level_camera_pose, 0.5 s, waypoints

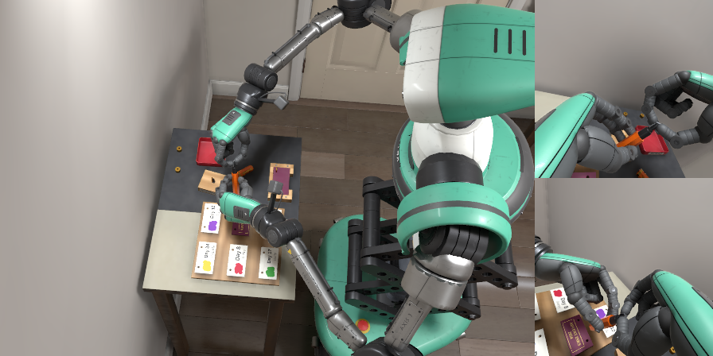R -43 1140 724, 5 88 -46, -80 -24 -55, 0, tips 18 36 106, 19 53 108, 6 44 64, -10 41 57, -22 41 52. L -38 1167 697, -5 46 88, 100 0 6, 10, tips 15 -32 126, 24 -57 126, 5 -57 126, -10 -43 57, -21 -39 54. Base. Camera 1988, 3 85 52, 100 -4 0
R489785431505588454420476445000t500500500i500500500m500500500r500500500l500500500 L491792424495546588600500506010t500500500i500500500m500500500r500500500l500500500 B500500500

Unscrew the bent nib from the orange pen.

R488785431506588453486454412001t500510495i502489494m500501498r500501499l500501498 L490792424495546588600500506000t502476492i497511496m499512493r500501500l500499500
